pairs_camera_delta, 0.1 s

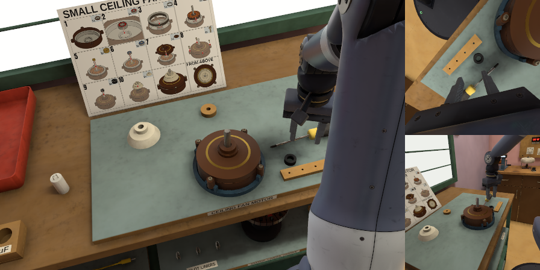R 236 3 779, 9 67 74, -96 -13 23, 44. Base. Camera 674, -8 -68 -73

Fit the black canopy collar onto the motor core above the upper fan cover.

position x=-20 y=+22 z=+1 rotation rx=-1.7 ry=-11.0 rz=-11.5
